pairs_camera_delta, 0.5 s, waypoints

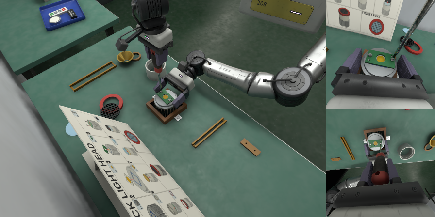R -19 -160 681, 6 57 82, -69 -57 45, 32. L 13 -45 820, -67 73 -14, -70 -56 45, 87. Base. Camera 1537, -7 -57 -82

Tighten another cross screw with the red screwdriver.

R: position x=+0 y=+0 z=-1 rotation rx=-3.2 ry=-26.6 rz=-38.4 grip=-32 | L: position x=+0 y=+0 z=+0 grip=-10 | base forward=+0 left=+0 turn_left=+0.0
